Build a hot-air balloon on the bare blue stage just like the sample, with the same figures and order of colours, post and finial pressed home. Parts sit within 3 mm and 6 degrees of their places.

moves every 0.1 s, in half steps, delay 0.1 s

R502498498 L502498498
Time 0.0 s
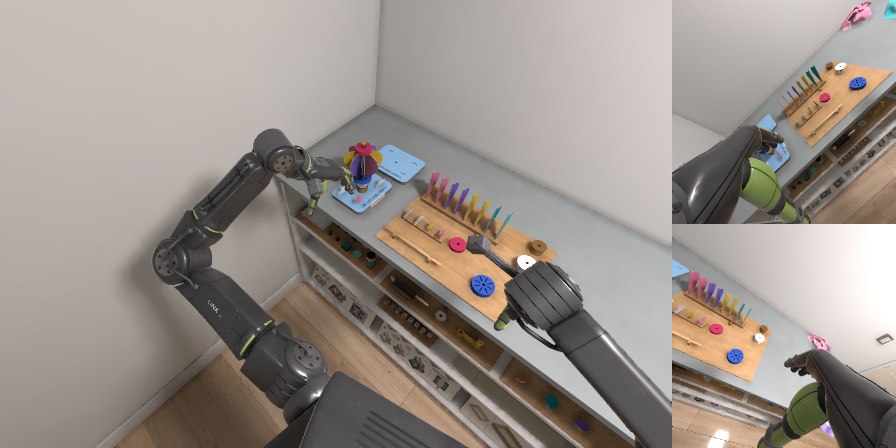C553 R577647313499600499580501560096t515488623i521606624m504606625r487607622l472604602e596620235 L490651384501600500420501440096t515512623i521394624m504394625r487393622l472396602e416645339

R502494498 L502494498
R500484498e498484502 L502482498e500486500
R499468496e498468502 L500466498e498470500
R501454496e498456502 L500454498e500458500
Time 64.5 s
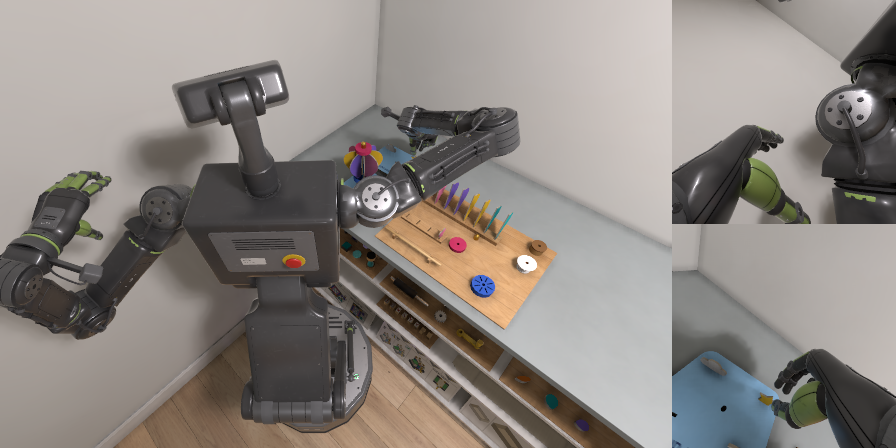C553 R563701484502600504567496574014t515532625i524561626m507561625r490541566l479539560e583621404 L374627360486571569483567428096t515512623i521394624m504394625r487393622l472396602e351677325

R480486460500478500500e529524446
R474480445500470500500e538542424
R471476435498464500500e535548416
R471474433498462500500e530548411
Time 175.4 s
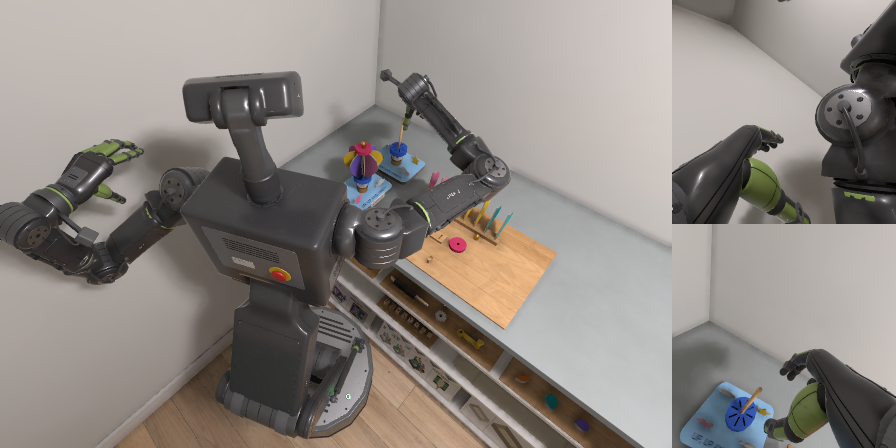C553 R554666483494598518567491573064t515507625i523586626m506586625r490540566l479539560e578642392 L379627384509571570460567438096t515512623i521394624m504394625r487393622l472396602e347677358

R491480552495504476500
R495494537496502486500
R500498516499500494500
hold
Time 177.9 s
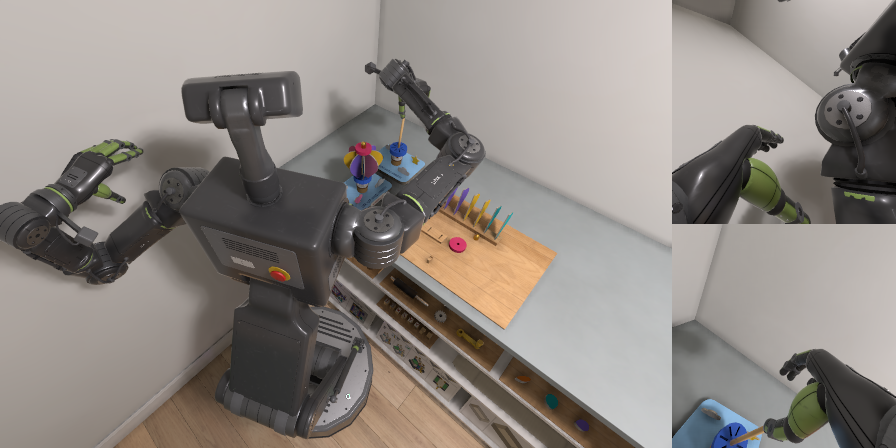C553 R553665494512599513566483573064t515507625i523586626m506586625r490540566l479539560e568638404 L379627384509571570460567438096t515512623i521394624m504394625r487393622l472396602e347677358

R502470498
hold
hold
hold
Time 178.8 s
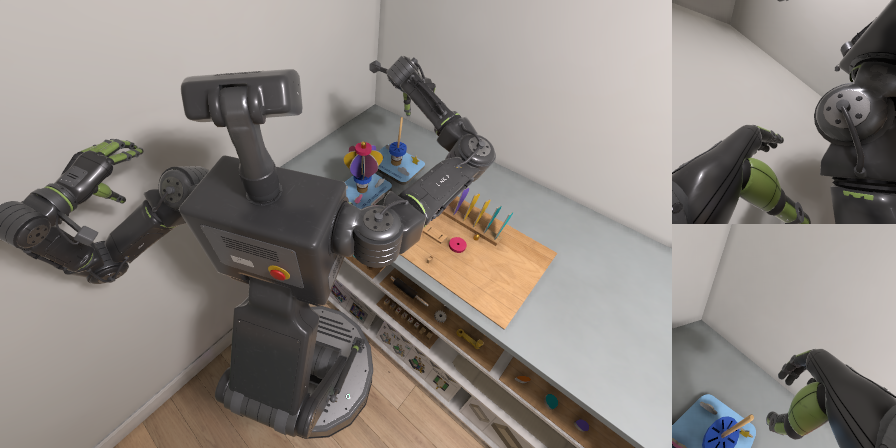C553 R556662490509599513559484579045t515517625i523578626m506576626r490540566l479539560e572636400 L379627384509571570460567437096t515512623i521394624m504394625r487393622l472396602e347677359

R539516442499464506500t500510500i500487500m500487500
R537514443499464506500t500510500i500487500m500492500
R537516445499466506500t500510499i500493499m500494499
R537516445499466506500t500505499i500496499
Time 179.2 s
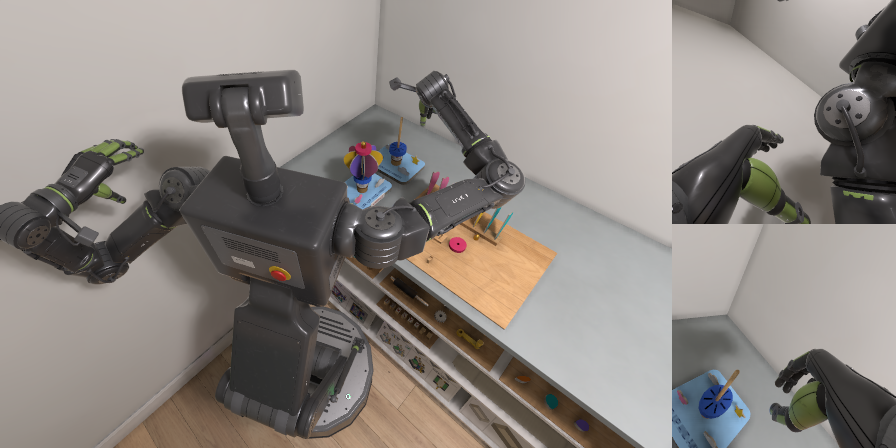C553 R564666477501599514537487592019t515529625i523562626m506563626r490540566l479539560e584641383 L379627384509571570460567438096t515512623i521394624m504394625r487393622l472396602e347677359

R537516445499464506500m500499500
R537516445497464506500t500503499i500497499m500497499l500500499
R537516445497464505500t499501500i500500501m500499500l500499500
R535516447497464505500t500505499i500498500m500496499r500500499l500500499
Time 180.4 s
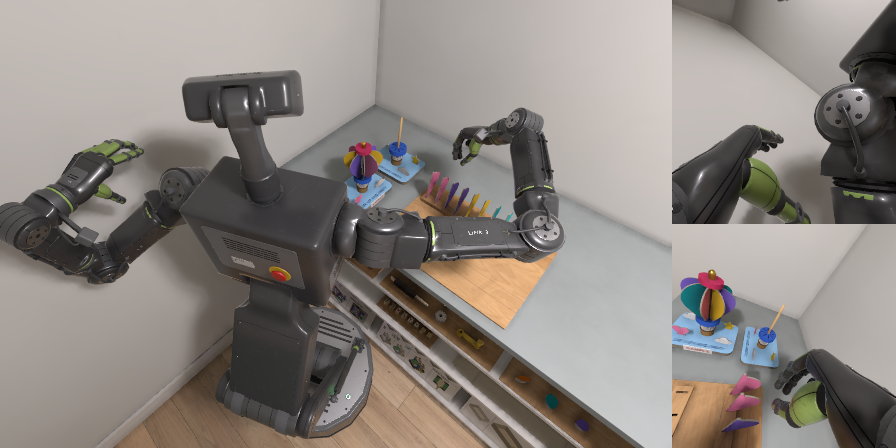C553 R587677441484599498460495592011t515534624i523560626m506560625r490540566l478539560e593644349 L379627383509571570460567438096t515512623i521394624m504394625r487393622l472396602e347677359

R533518449492466501500
R533518449494464501500
R533522449494464501500e501496504
R530528452494466501500
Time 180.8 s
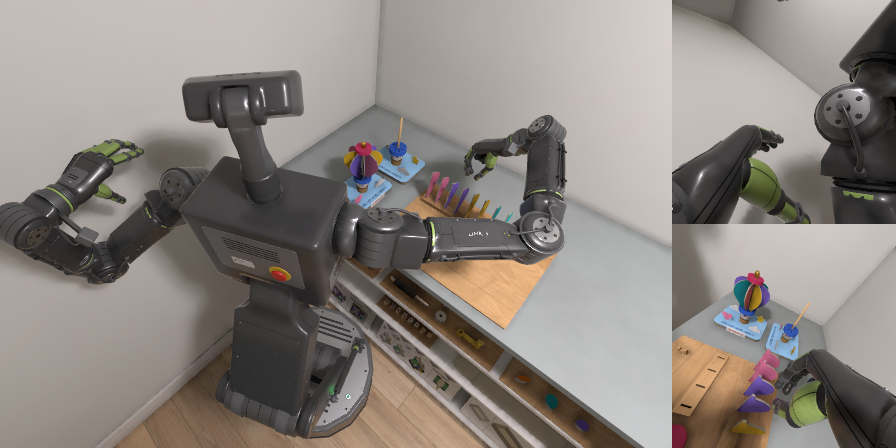C553 R594681429485598490438498578011t515534624i523560626m506560625r490540566l479539560e593645349 L379627383509571570460567438096t515512623i521394624m504394625r487393622l472396602e347677359

R520542467494478501500
R508556487496490501500
R502554500
R500542502
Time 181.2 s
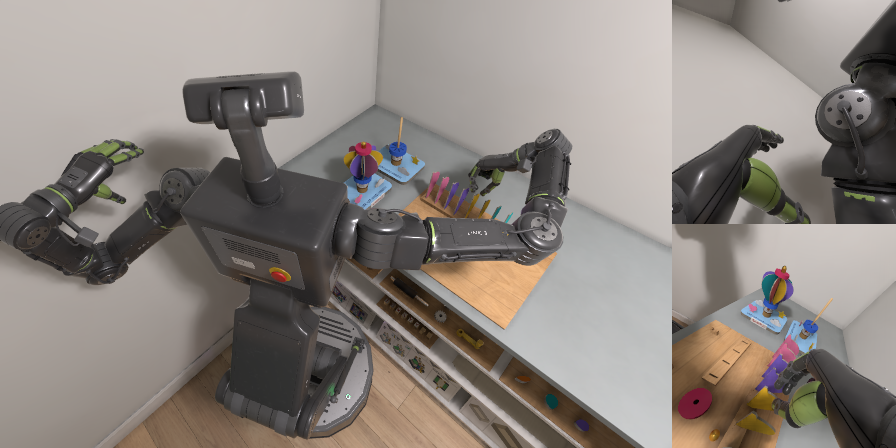C553 R598691423485598485427500569011t515534624i523560626m506560625r490540566l479539560e593646349 L379627383509571570460567438096t515512623i521394624m504394625r487393622l472396602e347677358

R500522502
R498506502
hold
hold
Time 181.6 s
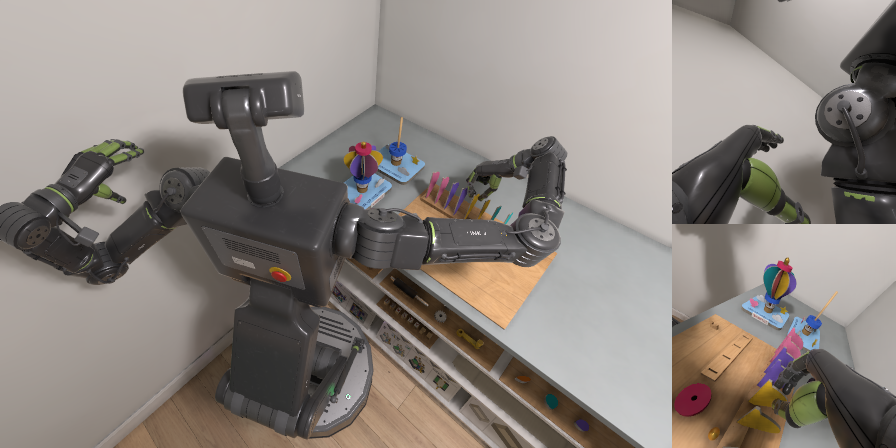C553 R598695423485598485427500569011t515534624i523560626m506560625r490540566l479539560e593648350 L379627383509571570460567438096t515512623i521394624m504394625r487393622l472396602e347677358

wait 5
R498498502
hold
hold
Rt500506500i500495500m500496500
hold
Rt500506500i500494500m500496500
Rt500505500i500494500m500495500
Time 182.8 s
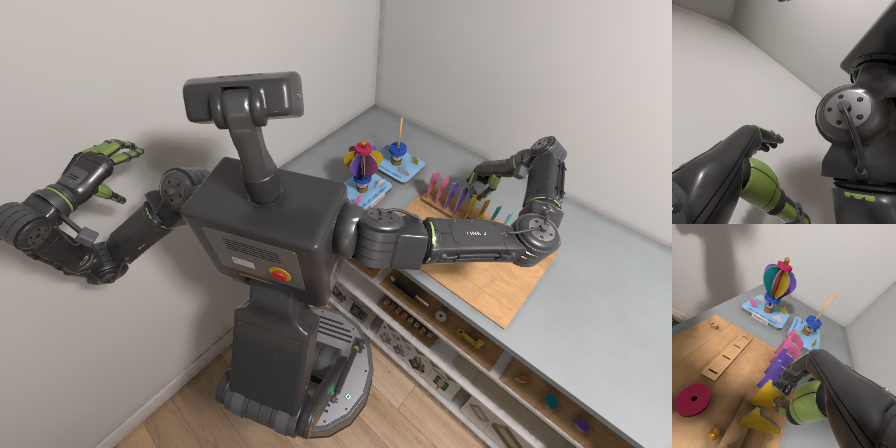C553 R598695423486598485428500569004t515538625i524556626m506557625r490540566l479539560e593648350 L379627383509571570460567438096t515512623i521394624m504394625r487393622l472396602e347677358

Rt500500499i500499499
Rt500503499i500497499m500499500
R498496502t500506498i499497499m500500499r500500498l500500499
R498480502l500500498
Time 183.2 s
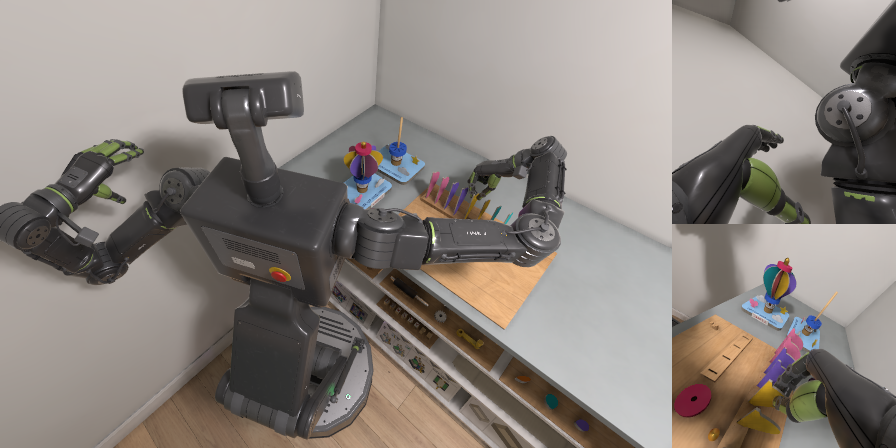C553 R598695423486598485428500569001t515538625i524554626m506554626r490540566l479539560e593648350 L379627383509571570460567438096t515512623i521394624m504394625r487393622l472396602e347677358

R498458502r500500497l501500497
R498434500
R494418499500502500500
R480418499500514498500
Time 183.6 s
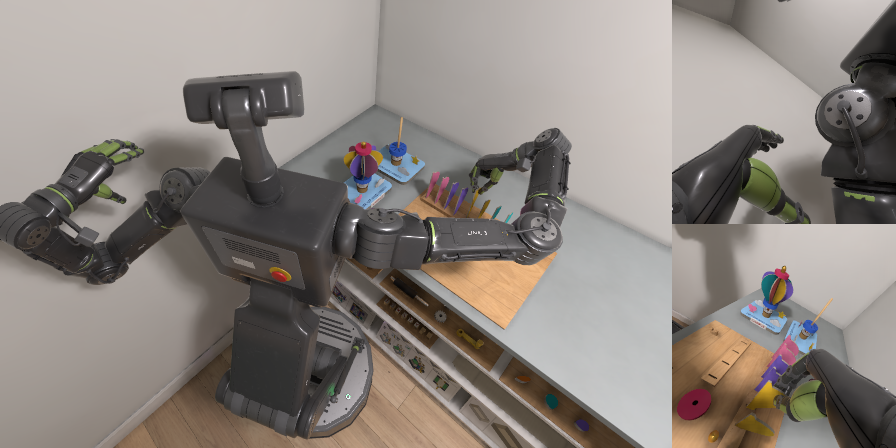C553 R598687423486598485428500569000t515540625i524554626m507556625r490540563l479539557e593646350 L379627384509571570460567438096t515512623i521394624m504394625r487393622l472396602e347677358

R466424499502526498500
R455436496502534500500
R453444496502536502500
R454454502502536500500
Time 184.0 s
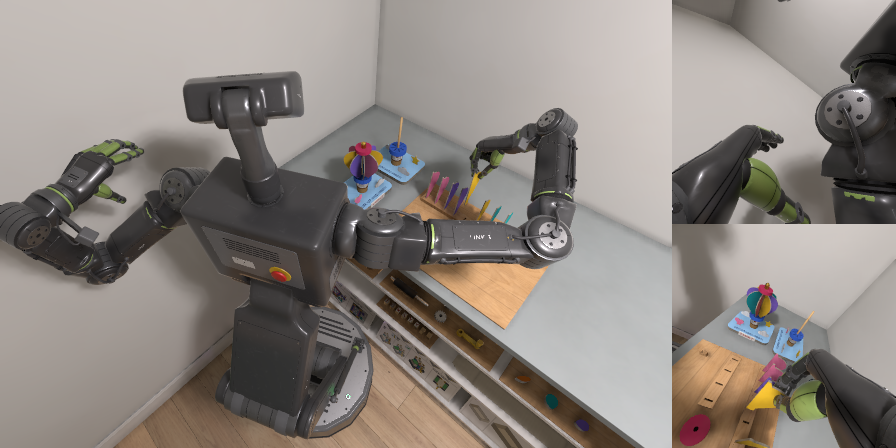C553 R591670422485598489440500580000t515540625i524553626m507556625r490540563l479539557e594641342 L379627384509571570460567438096t515512623i521394624m504394625r487393622l472396602e347677358

R455458508502536500500
R456466518502536500500
R457472526502536500500
R458482536502536500500
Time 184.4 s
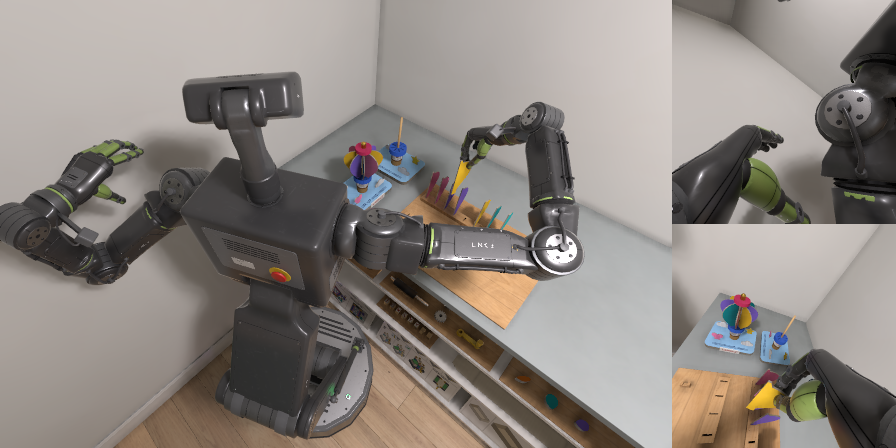C553 R582662424484598494464499593000t515540625i524553626m507556625r490540563l479539557e593639335 L379627383509571570460567438096t515512623i521394624m504394625r487393622l472396602e347677358

R460488546502536500500
R461494554502536500500e505498534
R461498558502538500500e504498542
R461500558502538498500e503502548
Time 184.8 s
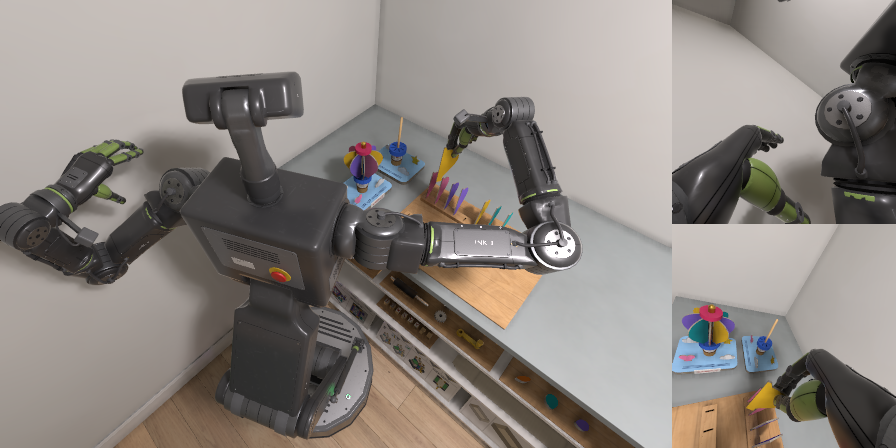C553 R573659433484599500490498599000t515540625i524553626m507556625r490540563l479539557e594638339 L379627383509571570460567438096t515512623i521394624m504394625r487393622l472396602e347677358

R461500558502536498500t502505499m499497499r500501499e500502561
R463498557502536498500
R465500557500536498500
R472504558500536498500
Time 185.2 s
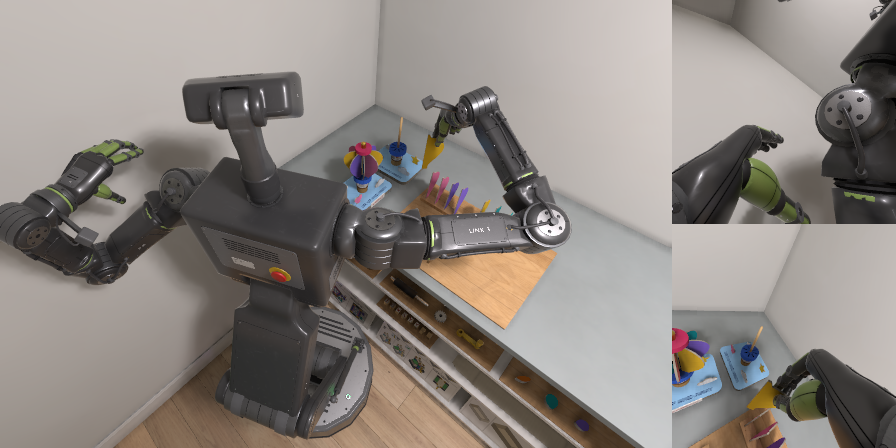C553 R565659445487599505517497598000t515539625i524554626m506555625r490541562l479539557e594639352 L379627383509571570460567438096t515512623i521394624m504394625r487393622l472396602e347677358

R482508559500538498500
R496512557502538498500
R508518555502536498500
R516524556500536498500
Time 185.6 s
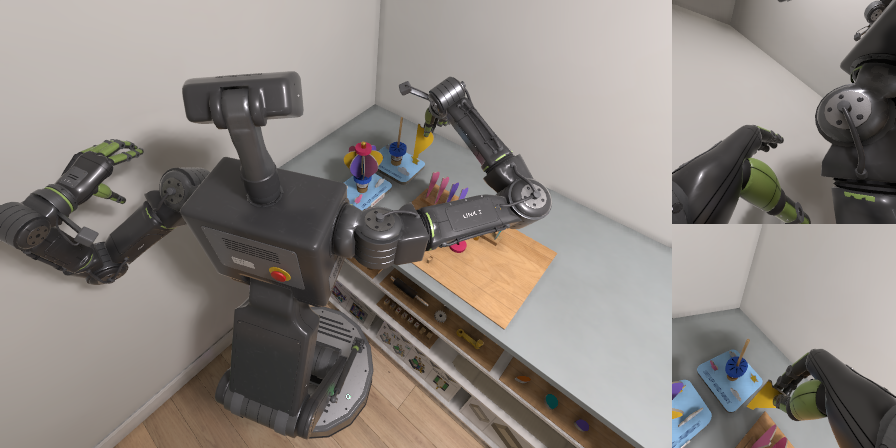C553 R561661458490599509543496590000t515539625i524554626m506555625r490541562l479539557e591639368 L379627384509571570460567438096t515512623i521394624m504394625r487393622l472396602e347677358

R516528558500534498500
R500532561500528498500
R482534561500520498500
R471530550
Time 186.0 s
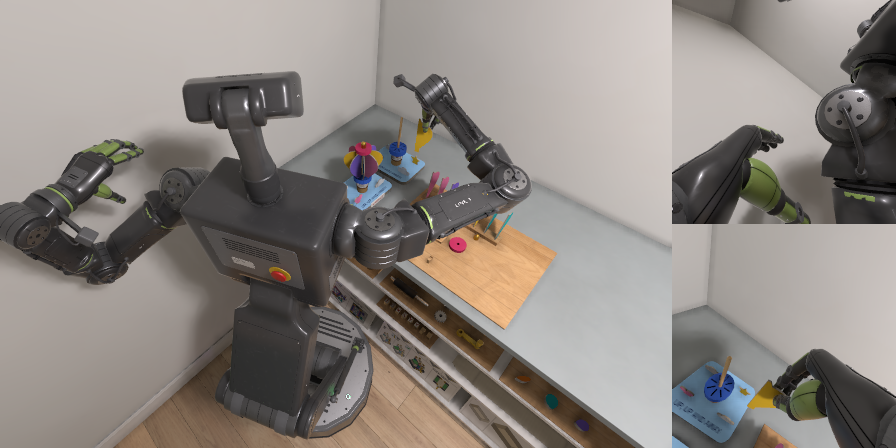C553 R563667470494599510564496577000t515539625i524554626m506555625r490541562l479539557e585641381 L379627384509571570460567438096t515512623i521394624m504394625r487393622l472396602e347677358

R469522537e479502535
R480512519
hold
hold
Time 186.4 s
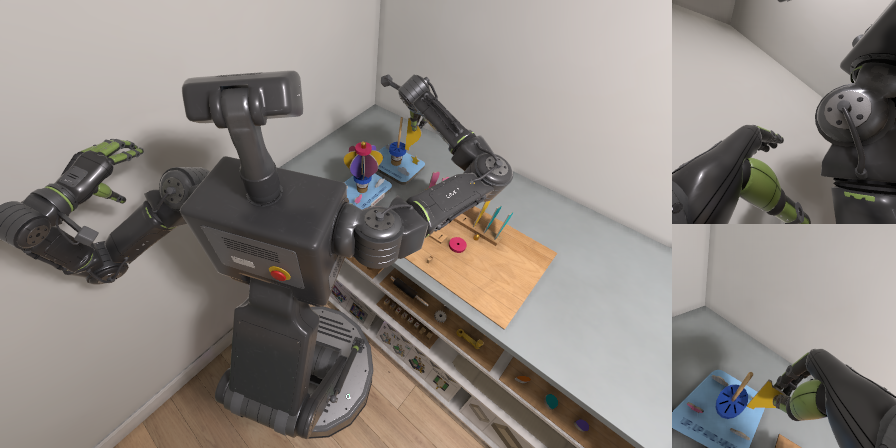C553 R557672479495599510567495574000t515539625i524554626m506555625r490541562l479539557e580642389 L379627384509571570460567438096t515512623i521394624m504394625r487393622l472396602e347677358

hold
R500498500
Rt500505499m500498499
hold
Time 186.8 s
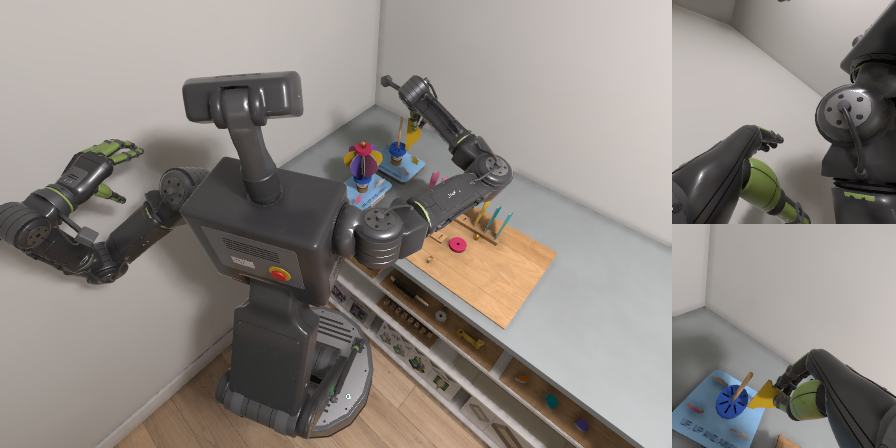C553 R557672478495599511567495574000t515539625i524554626m506555625r490541562l479539557e580642389 L379627384509571570460567438096t515512623i521394624m504394625r487393622l472396602e347677358

hold
hold
hold
R502500498
R504500497
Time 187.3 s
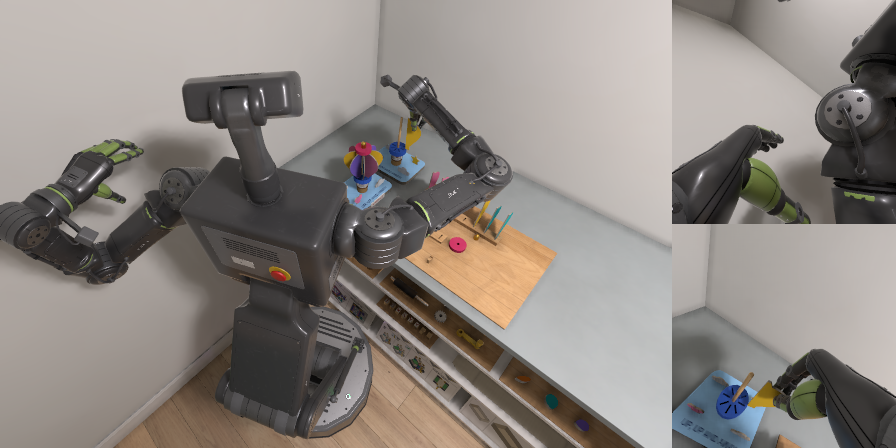C553 R557672478495599511567495574000t515539625i524554626m506555625r490541562l479539557e580642389 L379627384509571570460567438096t515512623i521394624m504394625r487393622l472396602e347677358

R504500499500502500500
R502498500
hold
hold
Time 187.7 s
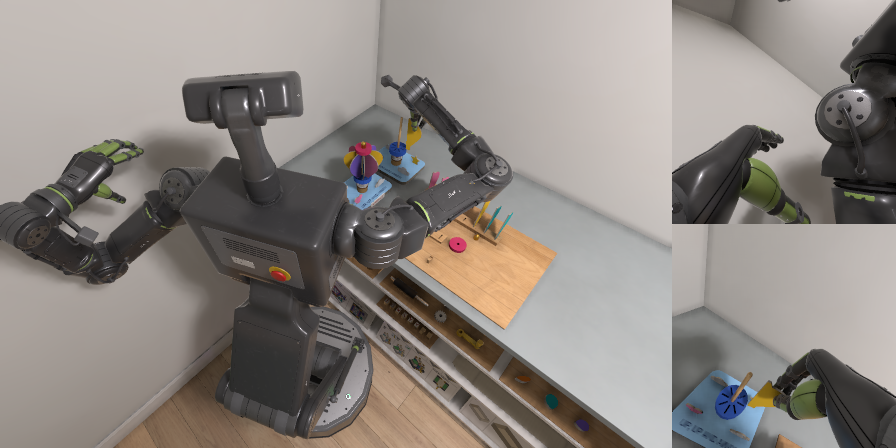C553 R557672478495599511568495574000t515539625i524554626m506555625r490541562l479539557e580642389 L379627384509571570460567438096t515512623i521394624m504394625r487393622l472396602e347677358

R495502505501504504500
R489506508501508506500
R487508510501510506500
R489508510501510506500
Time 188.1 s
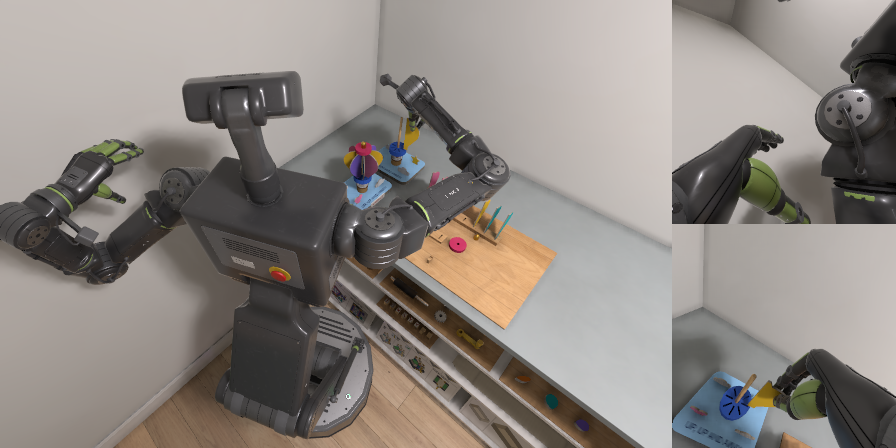C553 R555673479493599511570497571000t515539625i524554626m506555625r490541562l479539557e579642391 L379627384509571570460567438096t515512623i521394624m504394625r487393622l472396602e347677358

R493504507
hold
hold
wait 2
R500500500502500500500
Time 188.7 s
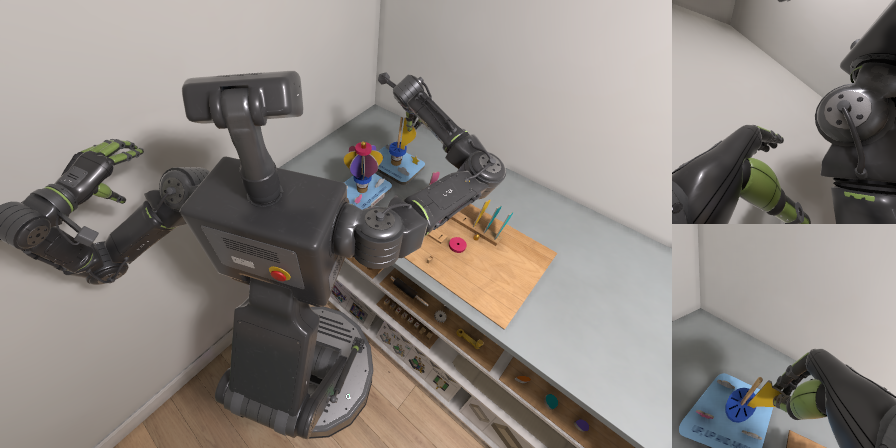C553 R554674481491599512573498568000t515539625i524554626m506555625r490541562l479539557e578643393 L379627384509571570460567438096t515512623i521394624m504394625r487393622l472396602e347677358

hold
R500502500
R500502500
R500502500
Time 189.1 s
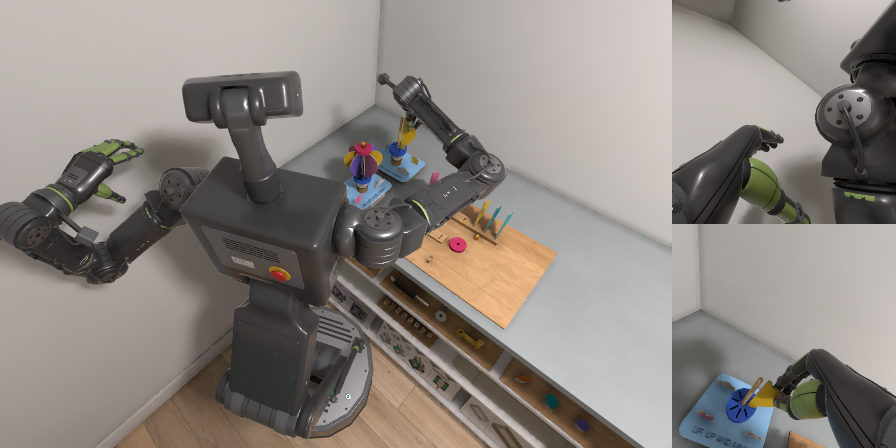C553 R554674481492599513573497568000t515539625i524554626m506555625r490541562l479539557e578643392 L379627384509571570460567438096t515512623i521394624m504394625r487393622l472396602e347677358

R502502500
R502504500
R502506500
hold
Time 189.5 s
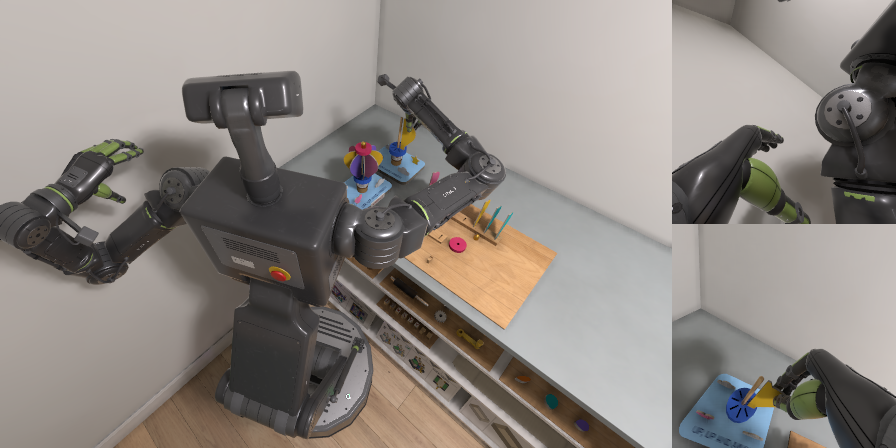C553 R554675481492599513573497568000t515540625i524554626m506555625r490541562l479539557e578644392 L379627384509571570460567438096t515512623i521394624m504394625r487393622l472396602e347677358

hold
hold
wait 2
R502508498
R502516498
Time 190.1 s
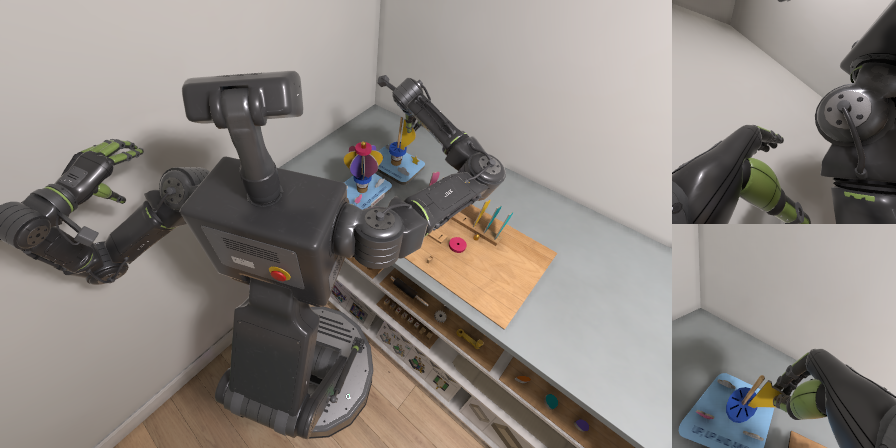C553 R554675481492599513573497568000t515540625i524554626m506555625r490541562l479539557e578644392 L379627384509571570460567438096t515512623i521394624m504394625r487393622l472396602e347677358

R504514501500490500500
R507504505500480500500
R509500507502472500500
R509498509502468500500
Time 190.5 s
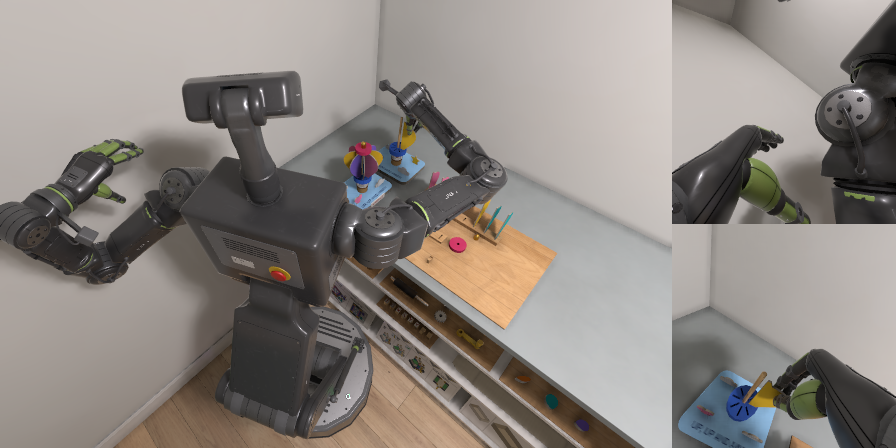C553 R554678481490599512566497575000t515539625i524554626m506555625r490541562l479539557e579645391 L379627384509571570460567438096t515512623i521394624m504394625r487393622l472396602e347677358

R508498511500464500500
R506498511500464500500
R508500511500464500500
R506498511500466500500
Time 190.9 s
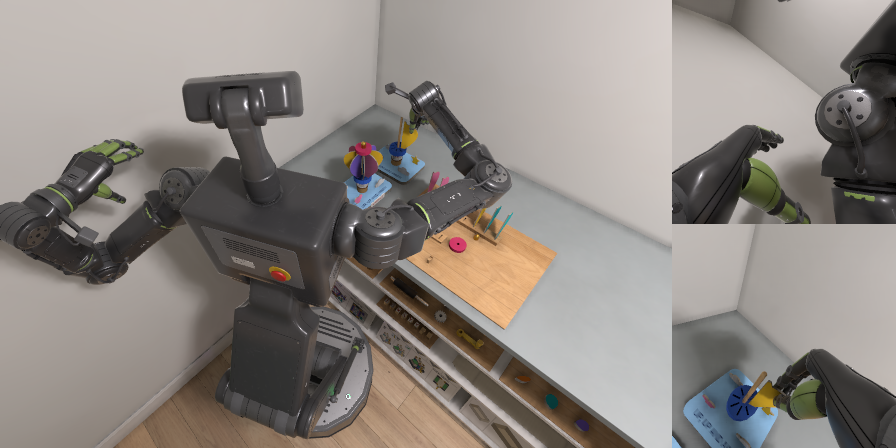C553 R556678484488599509544497590000t515539625i524554626m506555625r490541562l479539557e581646388 L379627384509571570460567438096t515512623i521394624m504394625r487393622l472396602e347677358

R504498514502466500500e502492500
R502498514502464500500e500492502
R504498512500464500500e497500505
R502498512500466500500
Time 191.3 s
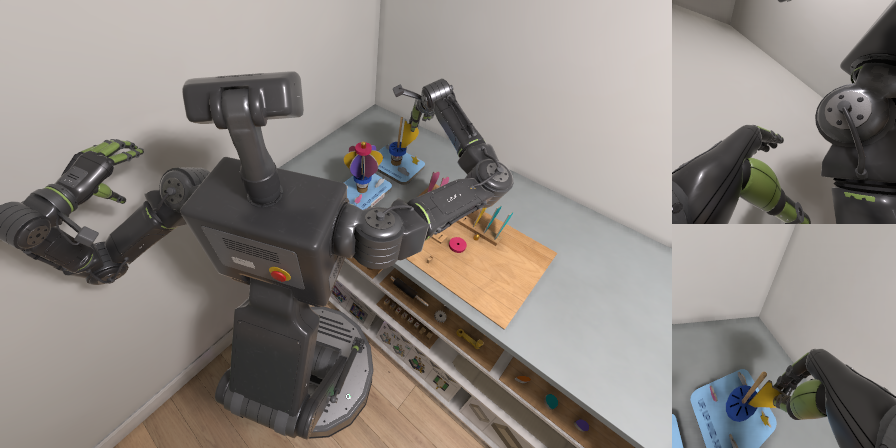C553 R556678486486599505519497598000t515539625i524554626m506555625r490541562l479539557e581645388 L379627384509571570460567438096t515512623i521394624m504394625r487393622l472396602e346677358

R501500510500472500500
R501500508500478500500
R499498504502488500500
R500498500502496500500
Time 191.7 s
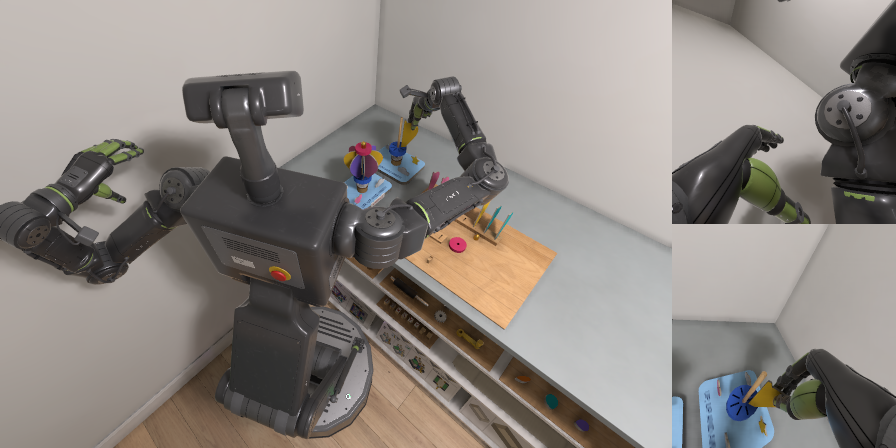C553 R556678488485599502499497600000t515539625i524554626m506555625r490541562l479539557e579646390 L379627384509571570460567438096t515512623i521394624m504394625r487393622l472396602e347677358

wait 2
Rt501504498i500498499m500499499
Rt500501500i500499500m500499500
Rt500499500i500501500m500501500
Rt500497500i500503500m500503500
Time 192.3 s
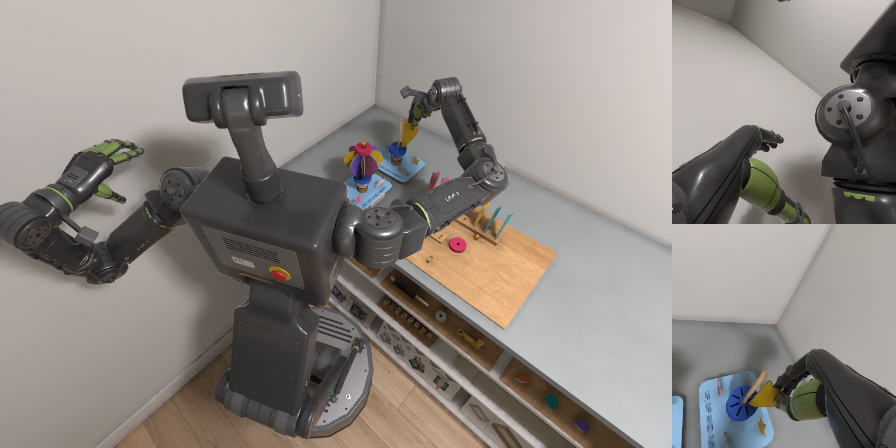C553 R556678488485599503499497600000t515539625i524554626m506555625r490541562l479539557e579646390 L379627384509571570460567438096t515512623i521394624m504394625r487393622l472396602e347677358

Rt500495500i500505500m500505500
Rt500494500i500507500m500506500r500500502l500500501
Rt500496499i500504499m500502500l500500502
Rt500499499
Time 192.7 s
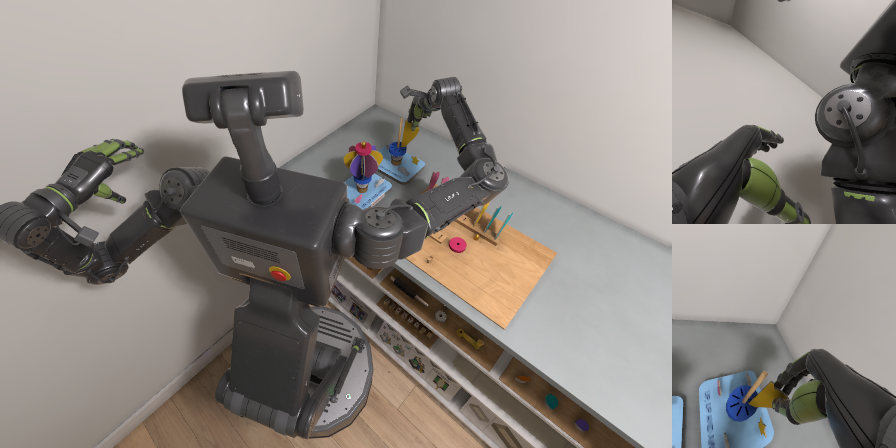C553 R556678488485599503499497600010t515534625i524559626m506560625r490541563l479539557e579646390 L379627384509571570460567438096t515512623i521394624m504394625r487393622l472396602e347677358

Rr500500502
Rl500500501
Ri500499500r500499501
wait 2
R504472499498500500500
R509446495498498500500
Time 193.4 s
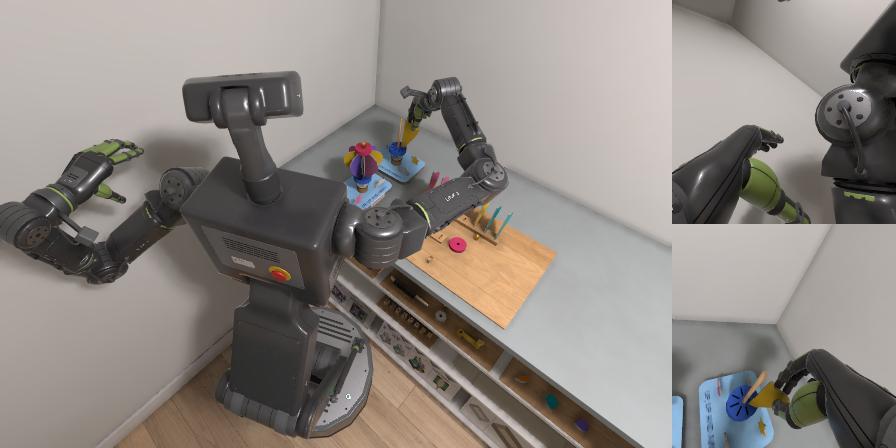C553 R556678488485599503499497600012t515533624i524560625m506560625r490540566l479539559e579646390 L379627384509571570460567438096t515512623i521394624m504394625r487393622l472396602e347677358

R514440482500492500500
R520454467500484502500
R524484452498472502500
R524514440498466502500
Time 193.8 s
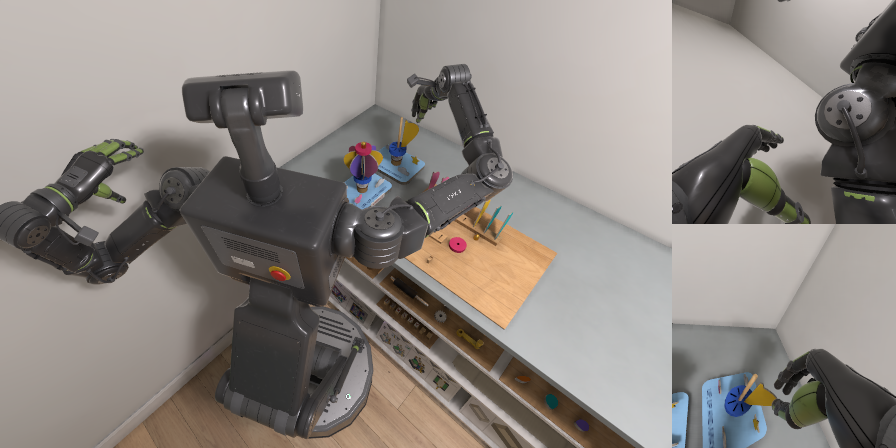C553 R559667485484599501493497600012t515533624i524559625m506560625r490540566l479539559e581642389 L379627384509571570460567437096t515512623i521394624m504394625r487393622l472396602e347677358

R523530434498464502500
R524528436498462502500
R522528436496462503500
R522530436496462501500
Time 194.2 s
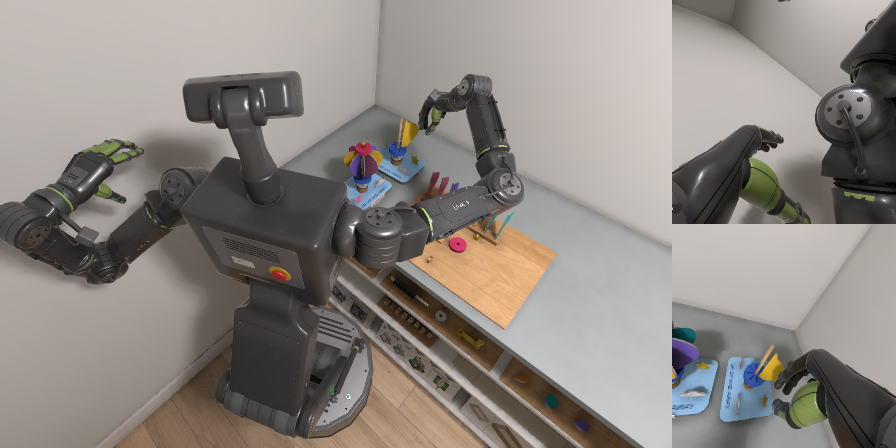C553 R564672471483598496467498594012t515533624i524559625m506560625r490540566l479539559e585646380 L379627384509571570460567438096t515512623i521394624m504394625r487393622l472396602e347677358

R522530436498462500500
R522530436496462503500e512504466
R522532436496464501500e510504470
R520536441496466501500
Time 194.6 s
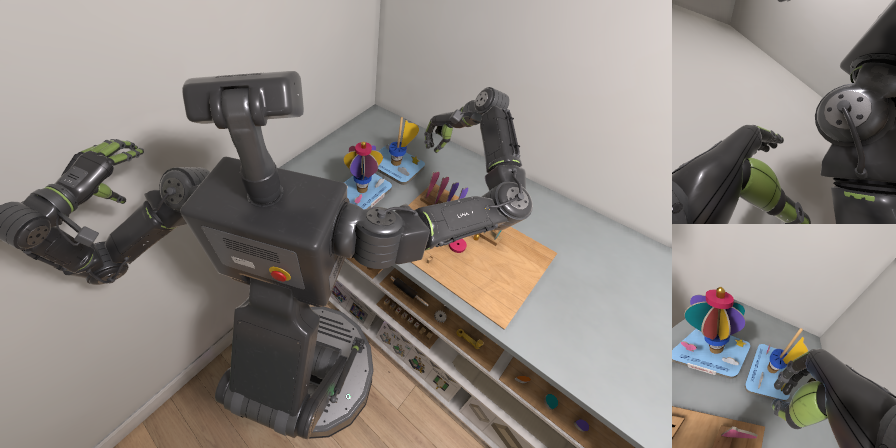C553 R569678457484598489441499581012t515533624i524559625m506560625r490540566l479539559e588648372 L379627384509571570460567438096t515512623i521394624m504394625r487393622l472396602e347677358

R513550460498476500500
R507562481498488500500
R501558494498494500500
R500544500
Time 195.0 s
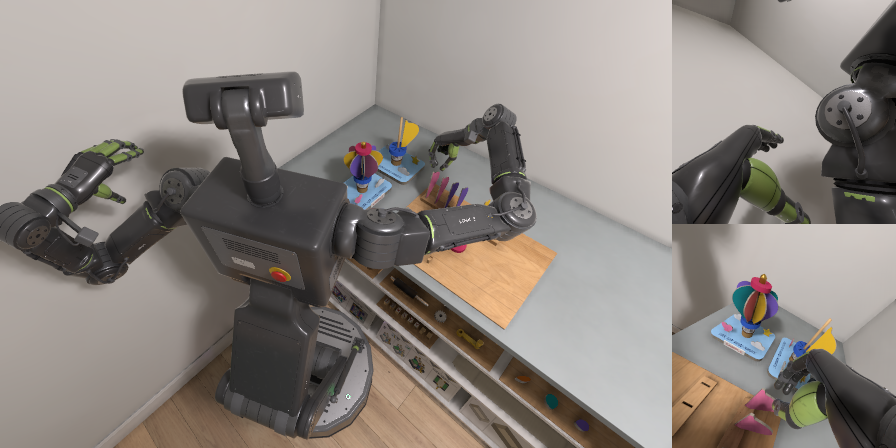C553 R572689448486598485428500569012t515533624i524559625m506560625r490540566l479539559e589652368 L379627384509571570460567438096t515512623i521394624m504394625r487393622l472396602e346677358

R500524502
hold
hold
hold
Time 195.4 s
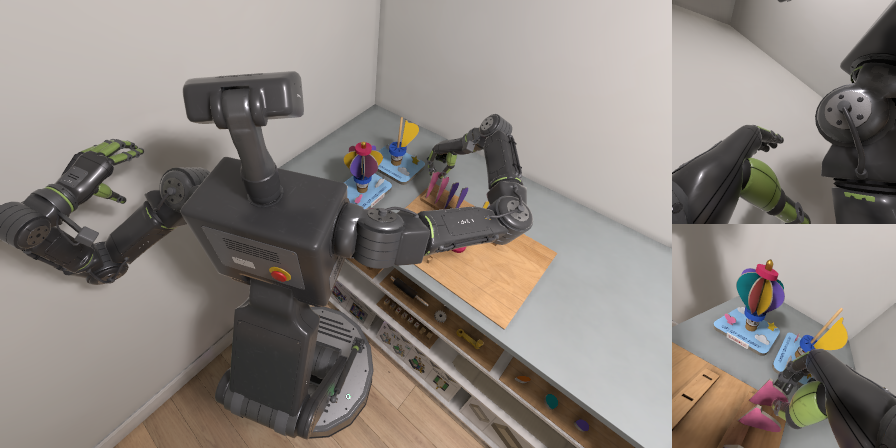C553 R572695447486598485427500568012t515533624i524559625m506560625r490540566l479539559e589654368 L379627384509571570460567438096t515512623i521394624m504394625r487393622l472396602e347677358

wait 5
R498498502
hold
hold
hold
Rt500505500i500496500m500495500
hold
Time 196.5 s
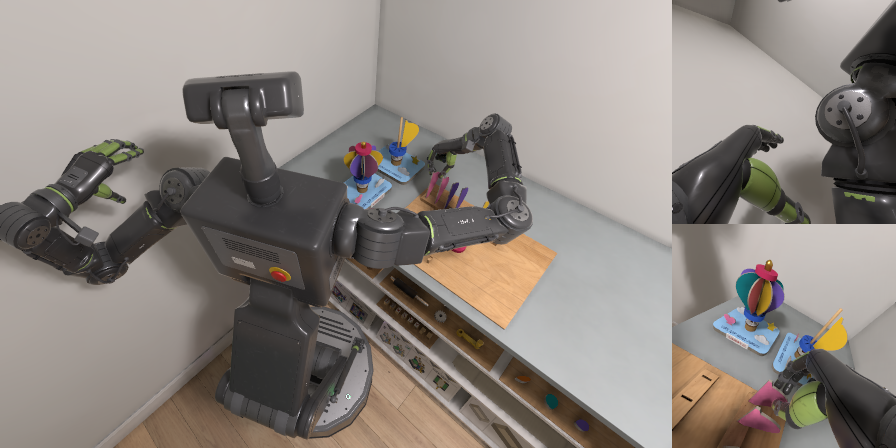C553 R572695448486598485427500569012t515533624i524559625m506560625r490540566l479539559e589654368 L379627384509571570460567438096t515512623i521394624m504394625r487393622l472396602e347677358

Rt500505500i500495500m500495500
Rt500504500i500495500m500495500
Rt500504500i500495500m500495500
R500500500t500502499i499499499m500499499
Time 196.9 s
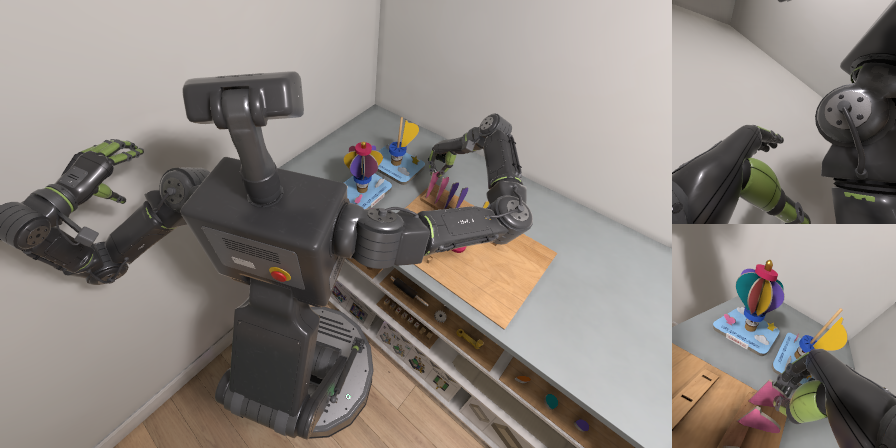C553 R572695448486598485427500569001t515538625i524554626m506554626r490540566l479539559e589654368 L379627384509571570460567438096t515512623i521394624m504394625r487393622l472396602e347677358

R500490500t501503499r500500499l500500499
R500472500r500501498l500500498
R500446500t501503499
R498428500500502500500t500503499r500500498
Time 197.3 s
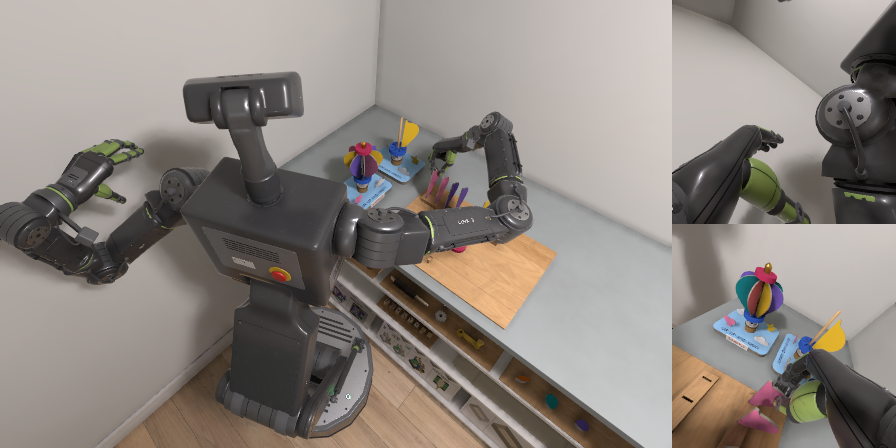C553 R572692448486598485427500569001t515539625i523555625m506554625r490540565l478539558e589653368 L379627384509571570460567438096t515512623i521394624m504394625r487393622l472396602e347677358

R497426505500510500500
R495442511502522500500e507474493
R496464515502530500500
R496480517502534500500
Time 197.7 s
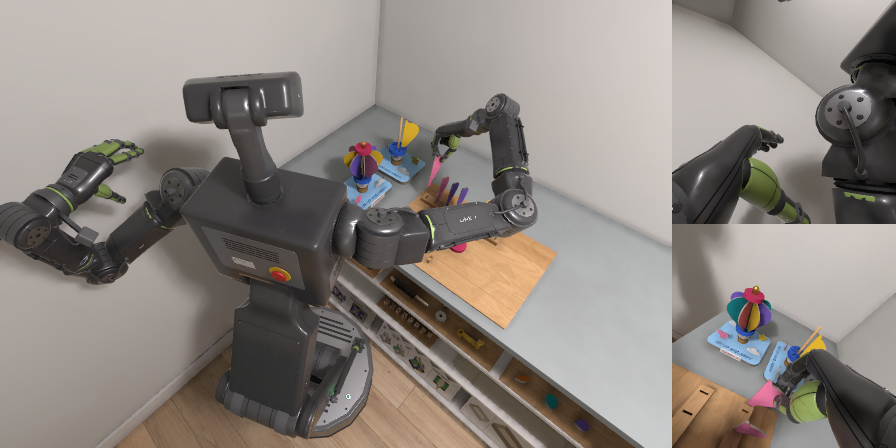C553 R572678449485598487433500574001t515539624i523555625m506555625r490540563l478539557e590648368 L379627384509571570460567438096t515512623i521394624m504394625r487393622l472396602e347677358

R495488519502536500500
R495490519502536500500
R495492519502536500500
R495490519502536500500
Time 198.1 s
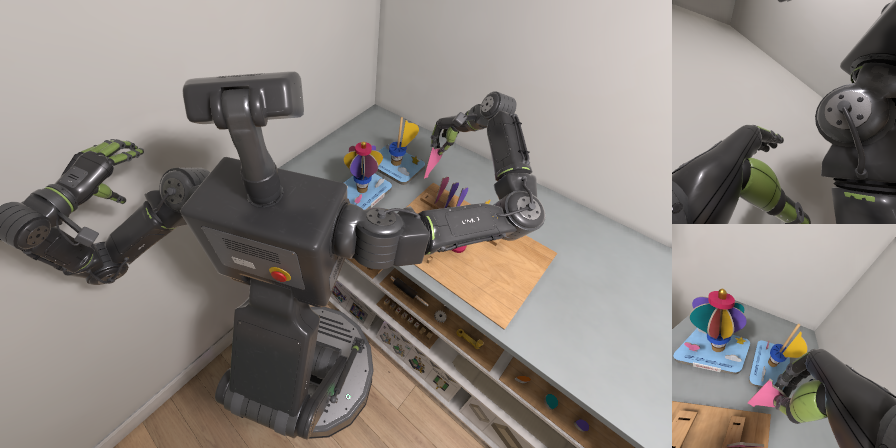C553 R571675453483598492455499589001t515539624i523555625m506555625r490540563l478539557e591647365 L379627384509571570460567438096t515512623i521394624m504394625r487393622l472396602e347677358

R494490517502536500500
R494490517502536498500
R495490519502536498500
R495490519502536500500
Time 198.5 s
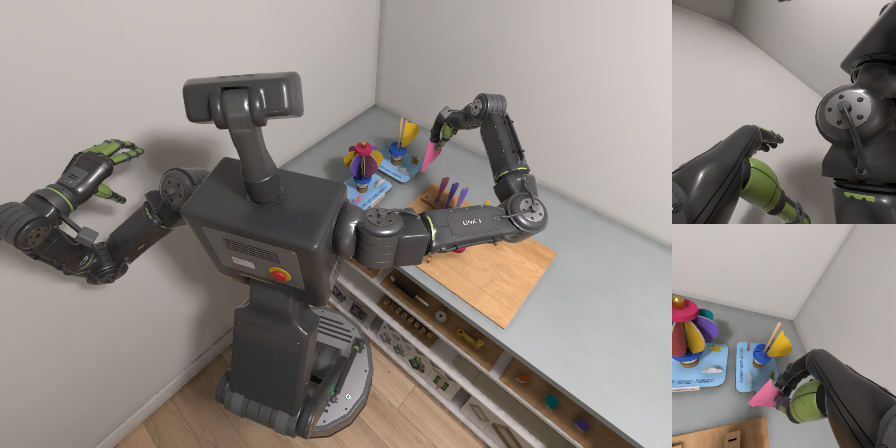C553 R569673457483598498480499598001t515539624i523555625m506555625r490540563l478539557e591646363 L379627384509571570460567438096t515512623i521394624m504394625r487393622l472396602e347677358

R493490519502536500500
R493492519500536498500
R495492519500536498500e498488514
R495490519500536498500
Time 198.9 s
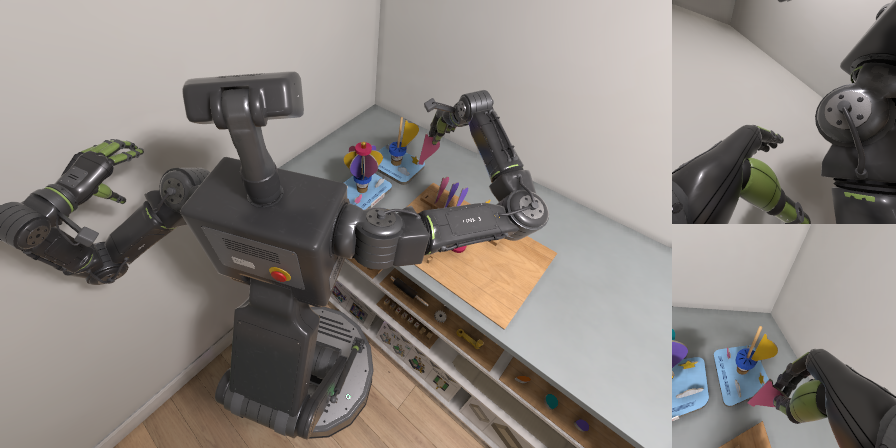C553 R568671461484599503507498600001t515539624i523555625m506555625r490540563l478539557e591645364 L379627384509571570460567438096t515512623i521394624m504394625r487393622l472396602e347677358

R492488517500536498500
R492490517500536498500
R495492519500534498500
R495492519500534498500
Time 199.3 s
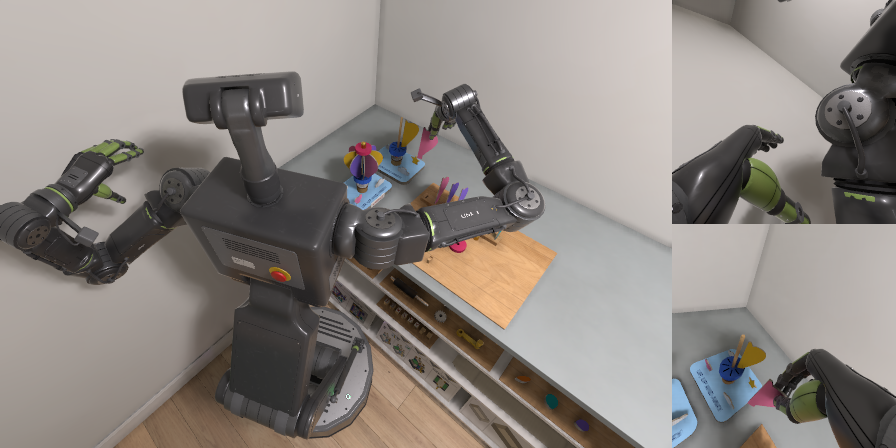C553 R567669465487599507534498594001t515539624i523555625m506555625r490540563l478539557e590643369 L379627384509571570460567438096t515512623i521394624m504394625r487393622l472396602e347677358

R493492519500536498500
R491492519500536498500
R481498527500532498500
R467510539500526498500
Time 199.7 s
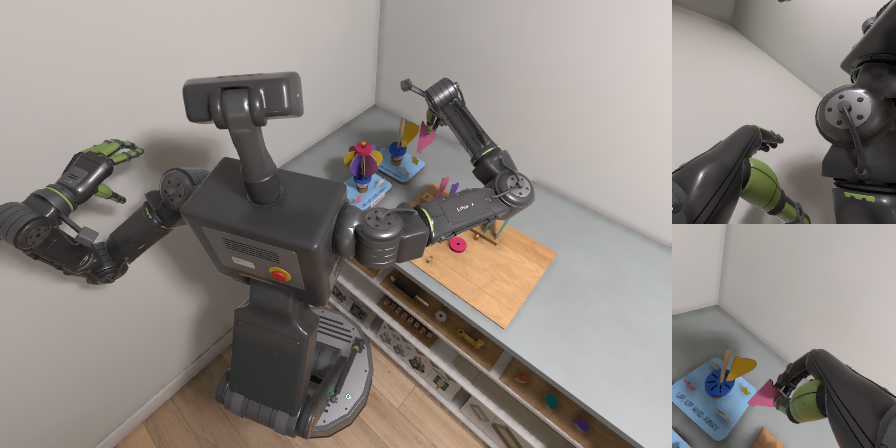C553 R565668469491599510557497582001t515539624i523555625m506555625r490540563l478539557e587642377 L379627384509571570460567438096t515512623i521394624m504394625r487393622l472396602e347677358

R460520544500516500500
R459522540
R471516526e482502529
R487506510e492496513
